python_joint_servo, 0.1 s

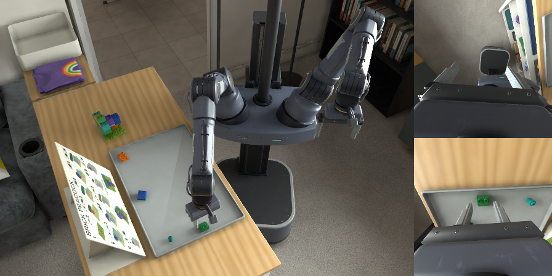R joints -9 55 -17 66 -7 60 -31, 605 -221 53, 0 0 -100, 55 -84 0, 48. L joints -13 5 1 94 -20 86 17, 387 220 309, 0 0 -100, 0 -100 0, 110. Torso joints 543. Base. Camera 1352 -136 1348, -66 -6 -75, -7 100 -1
right.servo_j([-0.149, 0.953, -0.300, 1.152, -0.123, 1.051, -0.548])
right.gripper.move(0.048)
left.servo_j([-0.234, 0.082, 0.026, 1.648, -0.340, 1.509, 0.298])
left.gripper.move(0.110)
torso.move(0.543)
base.move(0.000, 0.000, 0.000)

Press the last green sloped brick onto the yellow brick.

right.servo_j([-0.133, 0.983, -0.294, 1.152, -0.124, 1.020, -0.558])
